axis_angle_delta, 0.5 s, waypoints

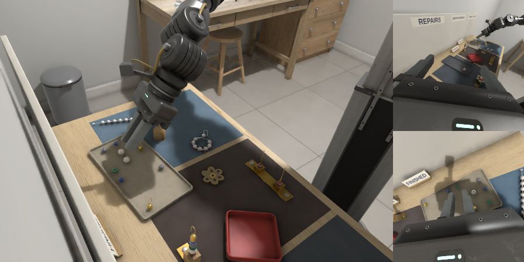R 558 -402 70, 61 -19 -77, -39 -91 -9, 19. L 604 259 214, 24 -94 -24, -97 -23 -7, 110. Base. Camera 842 -10 507, -61 -46 -65, -63 77 4

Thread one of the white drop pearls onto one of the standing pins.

right position: 0.7 -0.9 -2.1; rotation: -0.52 0.39 0.76 8.2
left position: 0.0 0.0 0.0
base: 0.0 0.0 0.0
